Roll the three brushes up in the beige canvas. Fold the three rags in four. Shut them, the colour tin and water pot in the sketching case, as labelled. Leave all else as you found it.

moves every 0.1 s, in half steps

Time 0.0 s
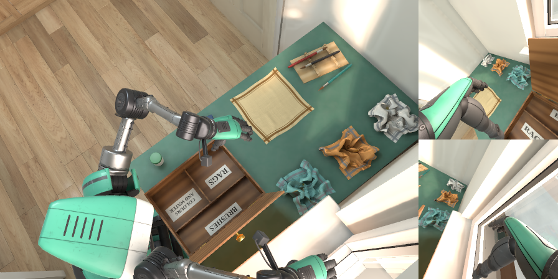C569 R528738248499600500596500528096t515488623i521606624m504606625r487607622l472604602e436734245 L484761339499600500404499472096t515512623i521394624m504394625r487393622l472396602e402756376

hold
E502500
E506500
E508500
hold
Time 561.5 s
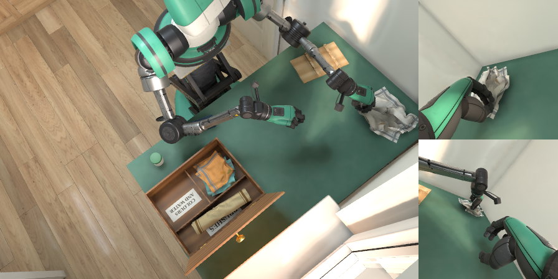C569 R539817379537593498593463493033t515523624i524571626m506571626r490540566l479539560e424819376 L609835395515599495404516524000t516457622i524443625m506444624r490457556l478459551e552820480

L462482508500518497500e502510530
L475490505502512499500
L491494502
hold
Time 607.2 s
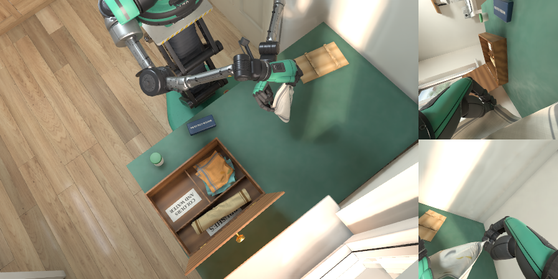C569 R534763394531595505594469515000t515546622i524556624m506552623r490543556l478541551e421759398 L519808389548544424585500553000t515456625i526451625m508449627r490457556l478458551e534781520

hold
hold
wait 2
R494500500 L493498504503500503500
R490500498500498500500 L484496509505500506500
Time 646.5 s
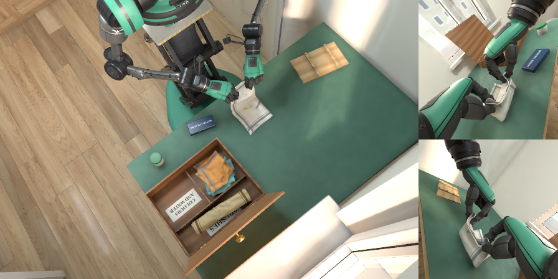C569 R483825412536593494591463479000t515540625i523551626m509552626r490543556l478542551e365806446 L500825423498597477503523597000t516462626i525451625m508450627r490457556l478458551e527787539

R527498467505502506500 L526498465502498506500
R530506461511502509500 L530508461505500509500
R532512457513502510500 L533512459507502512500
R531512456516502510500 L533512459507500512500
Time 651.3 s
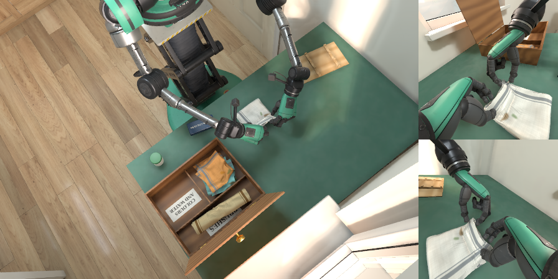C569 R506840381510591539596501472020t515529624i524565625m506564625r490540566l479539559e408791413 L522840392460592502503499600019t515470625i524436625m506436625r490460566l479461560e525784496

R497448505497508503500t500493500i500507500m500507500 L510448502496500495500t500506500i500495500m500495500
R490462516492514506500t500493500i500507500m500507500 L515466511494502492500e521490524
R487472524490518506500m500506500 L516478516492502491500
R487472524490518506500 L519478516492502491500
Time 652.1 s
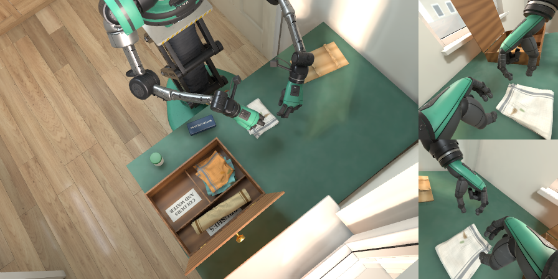C569 R502827389510596525587504450035t515522624i524572625m506572626r490540566l479539559e398796416 L530827397471596494505508600030t515476625i524431625m506431625r490460566l479461560e532782506

R490492537490518506500 L517488520492502491500
R490494537491518508500 L517488520492502491500
R493498538491516508500 L515490521494502490500
R493502538491516508500 L515492524494502490500
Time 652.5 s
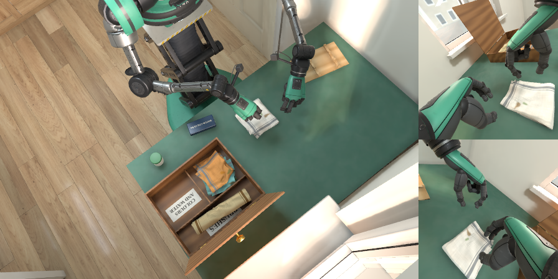C569 R500826396508598518580504441035t515522624i524572625m506572626r490540566l479539559e396799420 L533825401477597489507512599030t515476625i524431625m506431625r490460566l479461560e534781512

R493506538491518508500 L516494526492502491500
R493508538490518506500 L516498526492502491500
R494514536490518506500 L516498526491502489500
R494516534490518506500e503508519 L515498527494502490500
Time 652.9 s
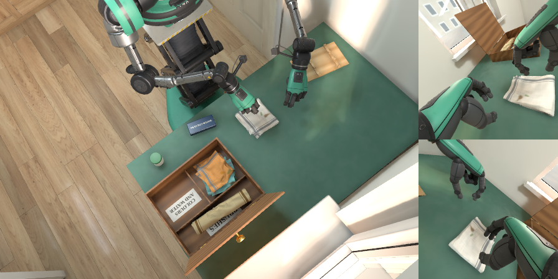C569 R498828404505599509571503429035t515522624i524572625m506572626r490540566l479539559e396801425 L537825406485597483510518598030t515476625i524431625m506431625r490460566l479461560e535781519

R495520531492518506500e502502506 L516500528492502491500
R495520528491518505500e503498497 L516500528492502491500
R495524525491518508500e505500503 L515502530492502491500
R494524524491516508500 L513502528492502491500
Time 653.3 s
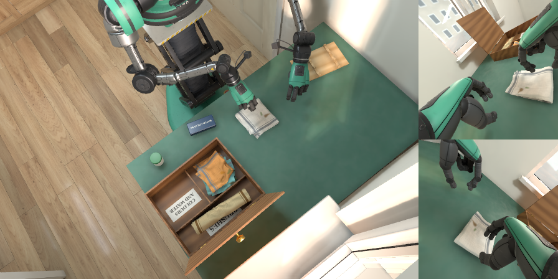C569 R497832408502600502562501422035t515522624i524572625m506572626r490540566l479539559e397802426 L540825411490597479512522597030t515476625i524431625m506431625r490460566l479461560e536779527

R497516515 L515504530494502490500
L515504527494502490500
R500500500500500500500 L511502517
hold
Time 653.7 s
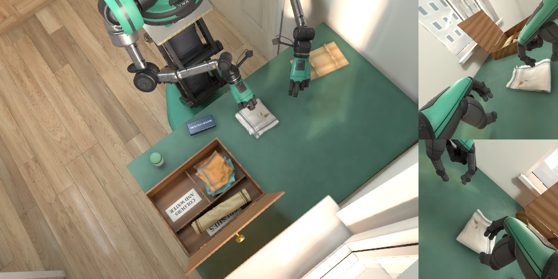C569 R497834410500600500559500419035t515522624i524572625m506572626r490540566l479539559e398802428 L543825416496597475515526595030t515476625i524431625m506431625r490460566l479461560e536778533

hold
R500498500
R500500500t500498500i500502500m500502500
R503508497
R503518495t500498500i500502500m500502500
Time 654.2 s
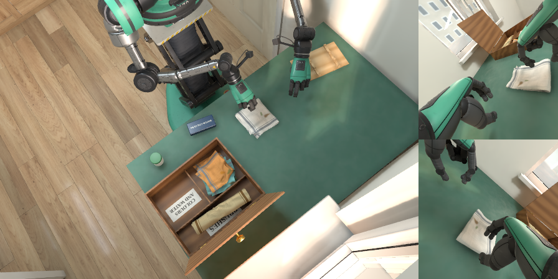C569 R497835410500600500559500419039t514520624i524574625m506574626r490540566l479539559e398802428 L543826416496597475515526596030t515476625i524431625m506431625r490460566l479461560e536778533

R505524493t501497500i500503500m500503500
R505526493
R508524494t500496500i500504500m500504500
R506522495t500497500
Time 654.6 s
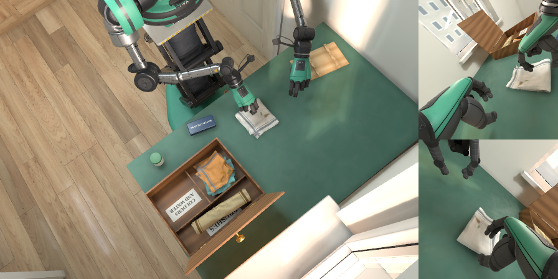C569 R498841409500600500559500419045t515517624i524577625m506578626r490540566l479539559e398802428 L543826416496597475515526596030t515476625i524431625m506431625r490460566l479461560e536778533

R505520496
R502520499
R500518500
R498518501
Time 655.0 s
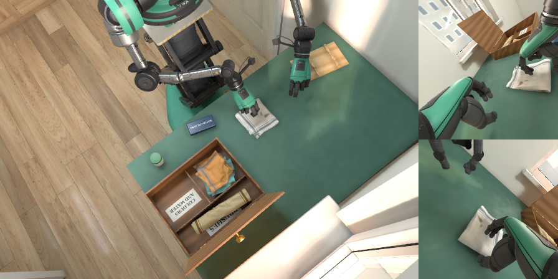C569 R499845408500600500559500419048t515516624i524578625m506579626r490540566l479539559e399803429 L543826416496597475515526596030t515476625i524431625m506431625r490460566l479461560e536778533

R500518500
R500516500t500502500i500498500m500498500
R498510501t500505500m500497499r500500499
R497504503t500503500m500497500r500501500
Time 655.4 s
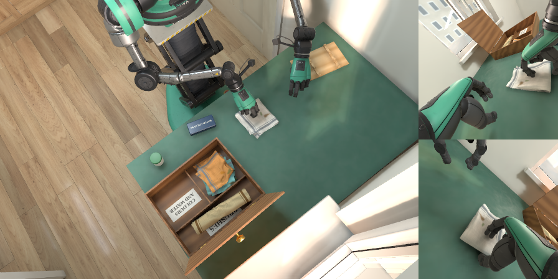C569 R498848408500600500559500419043t515518624i524577625m506577625r490540566l479539559e398803430 L543826416496597475515526596030t515476625i524431625m506431625r490460566l479461560e536778533

R495502504t500502500
R497500505t500507499i500496499m500496499r500501498l500500499
R497500505t500502500i500496500m500497500r500499500l500500501
Rt500504500i500498500r500500499l501500500
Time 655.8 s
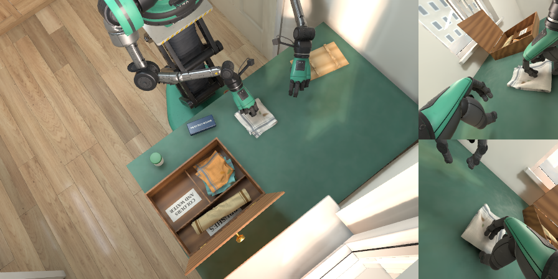C569 R498848409500600500559500419036t515522624i524574625m506573625r490540566l479539559e398803430 L543826416496597475515526596030t515476625i524431625m506431625r490460566l479461560e536778533

R498500501t500499501r500500501l500500501
Rt500502500i500499500m500499500
Rt500508499i499495500m500495499r500500498l500500498
Rt501511497i499494499m500494498r500500497
Rt500507499m500496499
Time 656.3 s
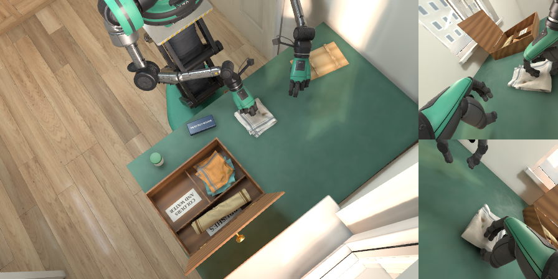C569 R498848410500600500559500419026t515529623i523570625m506569624r490540564l479539558e397803430 L543826416496597475515526596030t515476625i524431625m506431625r490460566l479461560e536778533

Rm500498500r500500497l501501497
Rt500498501i500500501r500500497
Rt500497501
Rr500501498l500500499
Ri501499500r500501500
Rr500500501l500500501
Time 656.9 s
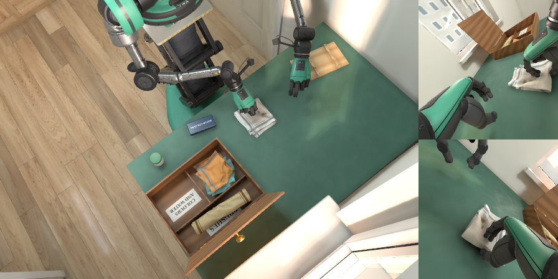C569 R498848410500600500559500419024t515529624i523568625m506567624r490541561l479540555e397803430 L543826416496597475515526596030t515476625i524431625m506431625r490460566l479461560e536778533

Rm500500501r500500502
Rt500498501i500501500m500501501r500500502l500500502
R502500499i500499500m500500501r500500502
R502500496r500500502l500500502
Rt500501500r500499503l500499503
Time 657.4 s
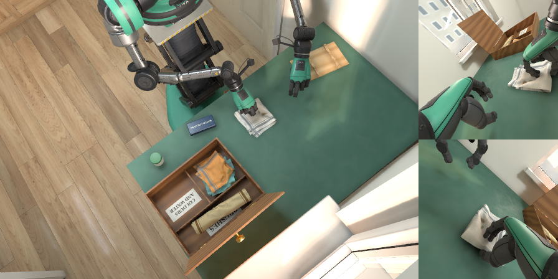C569 R498848409500600500559500419025t515527625i524567625m506567625r490541564l478540558e398803430 L543826416496597475515526596030t515476625i524431625m506431625r490460566l479461560e536778533

R502500496t500508498i500498499m500497499r500500502l501499502
Rt501514496i499495499m500494498r500500498l501500499
R503498497t501518495i499493498m500492497
Rt501513496l501500497
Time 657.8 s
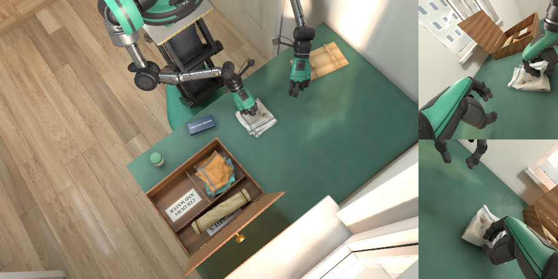C569 R498848409500600500559500419005t516541621i523562624m506560623r490540563l479540557e398803430 L543826416496597475515526596030t515476625i524431625m506431625r490460566l479461560e536778533

R502498499i499495499m500496499r500500497l500500498
R500502497t500504499m500497500l500500498
R502502496t500504499r500500497l500500498
Ri500496499m499497499r500500497l500501498
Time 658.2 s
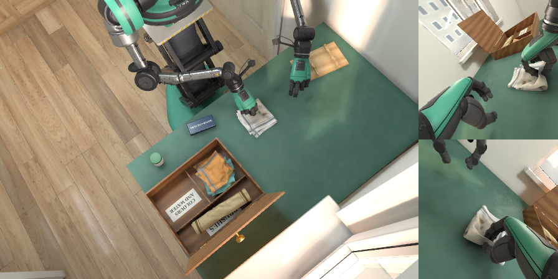C569 R499848408500600500559500419001t517543621i522560624m506559623r490540560l479540555e398803430 L543826416496597475515526596030t515476625i524431625m506431625r490460566l479461560e536778533

R500500497t500506498m499496498l500501498
R500500497i500495499r500501498l500501498
Rm500496499r499501498l500501498
hold
Rr499501499
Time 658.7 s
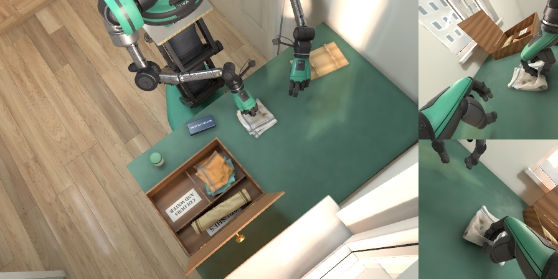C569 R499848408500600500559500419001t517543621i523560624m506558624r490541557l478541552e399803429 L543826416496597475515526596030t515476625i524431625m506431625r490460566l479461560e536778533

Rt500507498m500495499l500501499
Ri499495499m500495498r500502499
hold
Rt500508497i499494498
Rm500495498
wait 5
R502484499
R503466497
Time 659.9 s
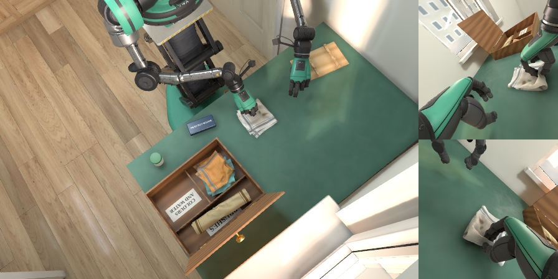C569 R499848408500600500559500419001t517543622i523559624m506558624r490543556l478542551e399803429 L543826416496597475515526596030t515476625i524431625m506431625r490460566l479461560e536778533

R503456495
R504458492
R505458490e510492484
R508458491
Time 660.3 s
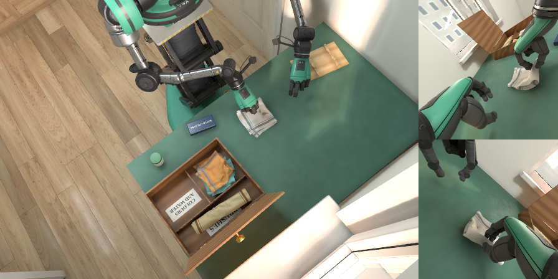C569 R500839406500600500559500419001t517543622i523559624m506558624r490543556l478542551e400802427 L543826416496597475515526596030t515476625i524431625m506431625r490460566l479461560e536778533

R507460489
R508460488
R507462486
R508460485
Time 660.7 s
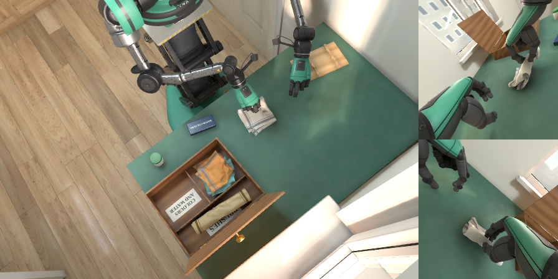C569 R501830403500600500559500419001t517543622i523559624m506558624r490543556l478542551e403800425 L543826416496597475515526596030t515476625i524431625m506431625r490460566l479461560e536778533

R508460485
R507460486
R505460488e509480474
R504460489e507474462
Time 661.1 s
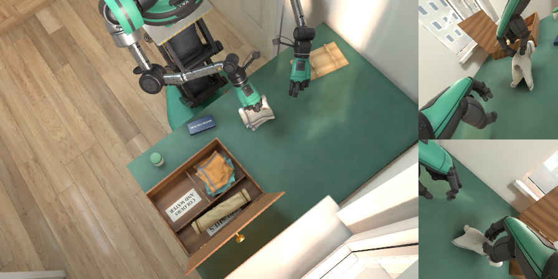C569 R503822401500600500559500419001t517543622i523559624m506558624r490543556l478542551e406797422 L543826416496597475515526596030t515476625i524431625m506431625r490460566l479461560e536778533

R502460487e508476469
R502460487e511484483 L498500501
R501458489e511486485
R501460492e509480477
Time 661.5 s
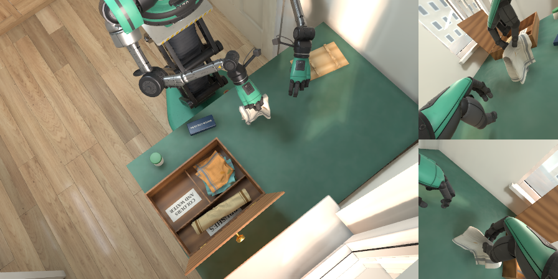C569 R504814398500600500559500419001t517543622i523559624m506558624r490543556l478542551e408793417 L543826416496597475515526596030t515476625i524431625m506431625r490460566l479461560e536778533

R499460490e507472468
R499460490e506468466
R500474494e503480479
Re502492490
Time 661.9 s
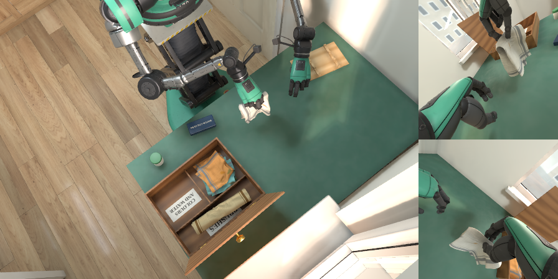C569 R504807396500600500559500419001t517543622i523559624m506558624r490543556l478542551e409788411 L543825416496597475515526596030t515476625i524431625m506431625r490460566l479461560e536778533

hold
hold
hold
hold
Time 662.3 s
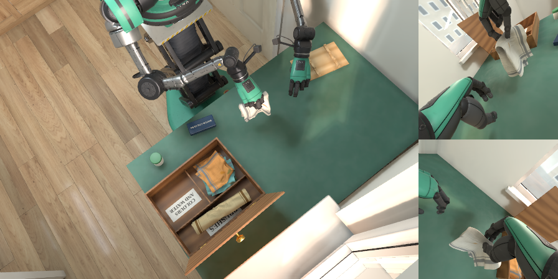C569 R504807396500600500559500419001t517543622i523559624m506558624r490543556l478542551e409788411 L543826416496597475515526596030t515476625i524431625m506431625r490460566l479461560e536778533

hold
hold
hold
hold
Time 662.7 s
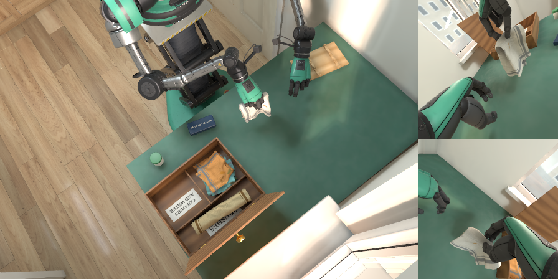C569 R504807396500600500559500419001t517543622i523559624m506558624r490543556l478542551e409788411 L543826416496597475515526596030t515476625i524431625m506431625r490460566l479461560e536778533

hold
hold
hold
hold
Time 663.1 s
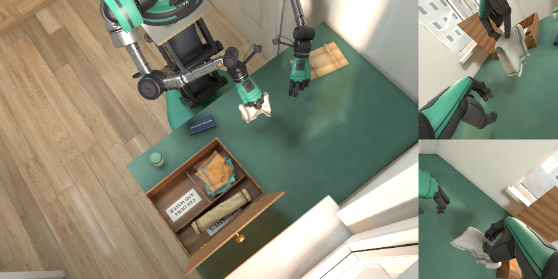C569 R504807396500600500559500419001t517543622i523559624m506558624r490543556l478542551e409788411 L543826416496597475515526596030t515476625i524431625m506431625r490460566l479461560e536778533

hold
hold
hold
hold
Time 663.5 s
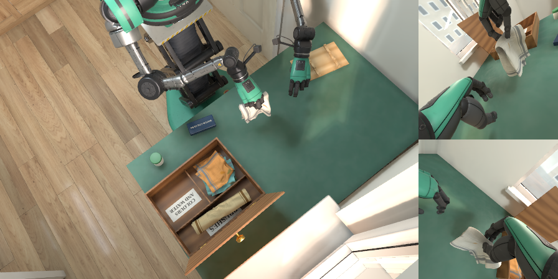C569 R504807396500600500559500419001t517543622i523559624m506558624r490543556l478542551e409788411 L543826416496597475515526596030t515476625i524431625m506431625r490460566l479461560e536778533

hold
hold
hold
hold
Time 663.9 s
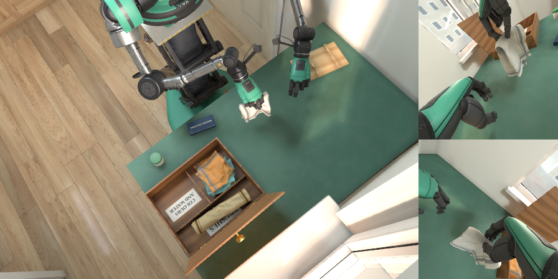C569 R504807396500600500559500419001t517543622i523559624m506558624r490543556l478542551e409788411 L543826416496597475515526596030t515476625i524431625m506431625r490460566l479461560e536778533

hold
hold
R479498500
R457496499
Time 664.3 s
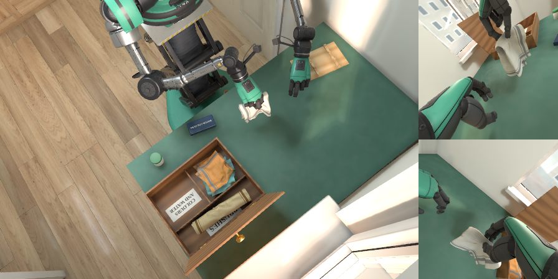C569 R503807396500600500559500419001t517543622i523559624m506558624r490543556l478542551e408788410 L543826416496597475515526596030t515476625i524431625m506431625r490460566l479461560e536778533

R443496498
R445496497
R446496495
R449496496
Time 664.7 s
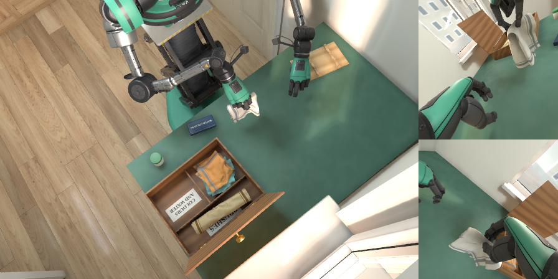C569 R491806396500600500559500419001t517543622i523559624m506558624r490543556l478542551e398790409 L543825416496597475515526596030t515476625i524431625m506431625r490460566l479461560e536778533

R448498494
R448498491
R450498487
R452500486
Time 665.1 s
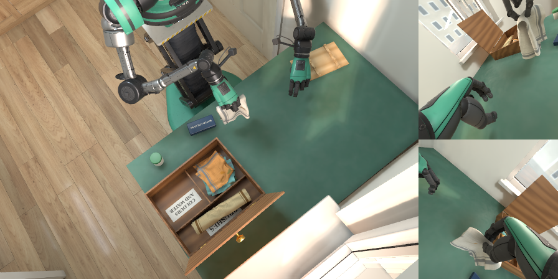C569 R482805394500600500559500419001t517543622i523559624m506558624r490543556l478542551e388791409 L543826416496597475515526596030t515476625i524431625m506431625r490460566l479461560e536778533

R453500485
R452502483e448490494
R452502480
R452502477
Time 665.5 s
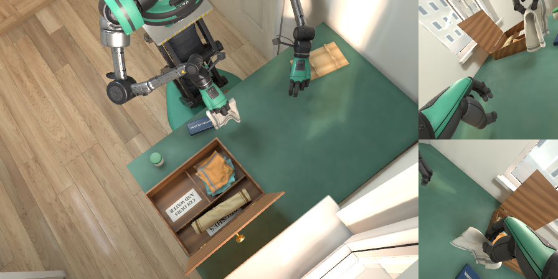C569 R472806391500600500559500419001t517543622i523559624m506558624r490543556l478542551e377789408 L543826416496597475515526596030t515476625i524431625m506431625r490460566l479461560e536778533

R452502478
R452502477
R451502476
R451502476
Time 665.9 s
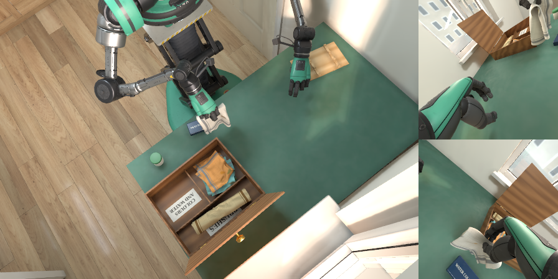C569 R461806386500600500559500419001t517543622i523559624m506558624r490543556l478542551e366787409 L543826416496597475515526596030t515476625i524431625m506431625r490460566l479461560e536778533

R451504476
R451504476
R454504473
R457506471
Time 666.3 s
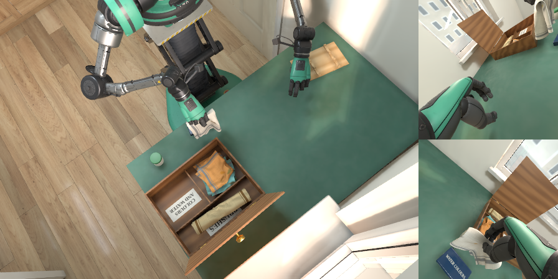C569 R452807381500600500559500419001t517543622i523559624m506558624r490543556l478542551e355782410 L543826416496597475515526596030t515476625i524431625m506431625r490460566l479461560e536778533

R460508468
R463508463
R472510458e473474499
R481512453
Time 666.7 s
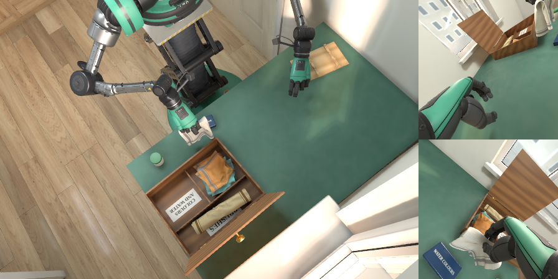C569 R444809373500600500559500419001t517543622i523559624m506558624r490543556l478542551e347777411 L543825416496597475515526596030t515476625i524431625m506431625r490460566l479461560e536778533

R493514451
R503514451
R515514456
R525512458
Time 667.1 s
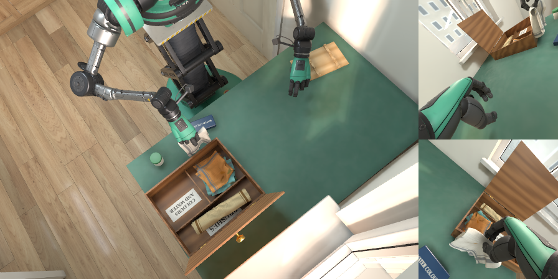C569 R444812363500600501559501419001t517543622i523559624m506558624r490543556l478542551e349777410 L543826416496597475515526596030t515476625i524431625m506431625r490460566l479461560e536778533

R532512460
R533510459
R532512460
R529514460
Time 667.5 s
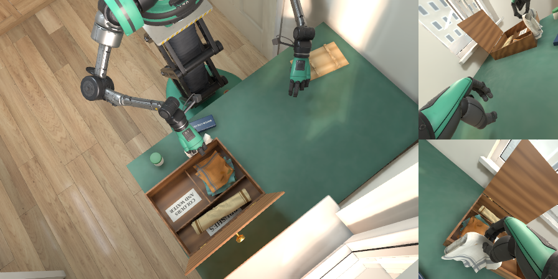C569 R450815355500600501559501419001t517543622i523559624m506558624r490543556l478542551e358781407 L543826416496597475515525596030t515476625i524431625m506431625r490460566l479461560e536778533

R526520462
R526524465
R525530468
R525532468
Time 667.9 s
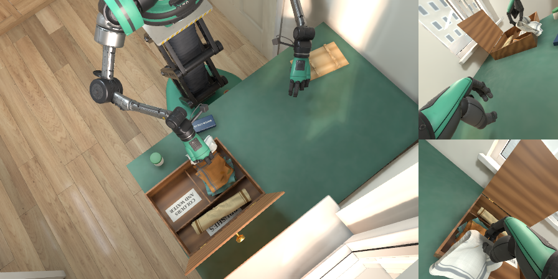C569 R456820348500600501559501419001t517543622i523559624m506558624r490543556l478542551e366783405 L543826416496597475515526596030t515476625i524431625m506431625r490460566l479461560e536778533

R522536471
R519534473
R513522484
hold
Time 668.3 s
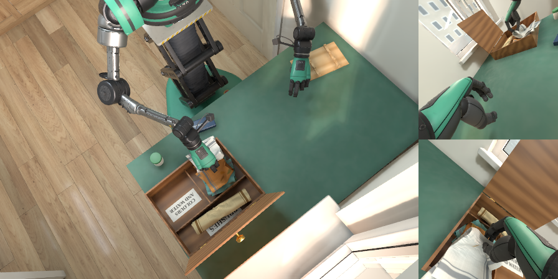C569 R460827342500600501559501419001t517543622i523559624m506558624r490543556l478542551e372785404 L543826416496597475515525596030t515476625i524431625m506431625r490460566l479461560e536778533

hold
hold
hold
hold
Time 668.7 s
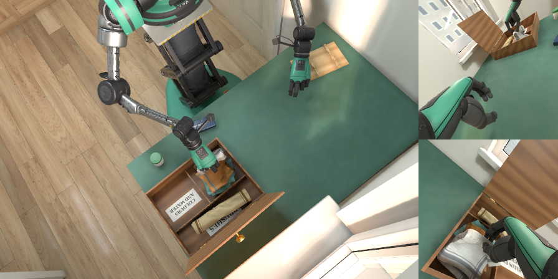C569 R460827342500600500559500419001t517543622i523559624m506558624r490543556l478542551e372785405 L543826416496597475515526596030t515476625i524431625m506431625r490460566l479461560e536778533

hold
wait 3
R506506492
R510514484
R513520481
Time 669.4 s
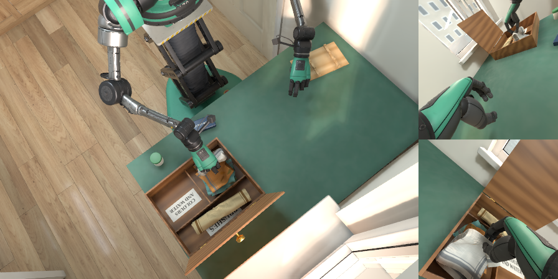C569 R461828341500600500559500419001t517543622i523559624m506558624r490543556l478542551e374785404 L543825416496597475515526596030t515476625i524431625m506431625r490460566l479461560e536778533

R511520483
R511518483
R510518484
R511520485
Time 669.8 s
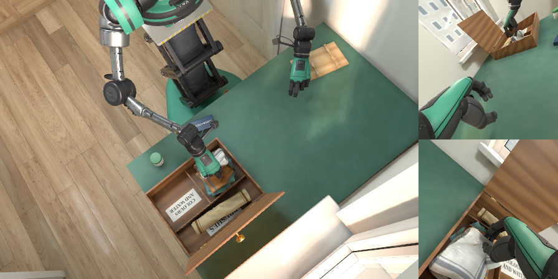C569 R463832337500600501559500419001t517543622i523559624m506558624r490543556l478542551e378785404 L543826416496597475515526596030t515476625i524431625m506431625r490460566l479461560e536778533

R510520484
R510520484
R510520484
R510520484
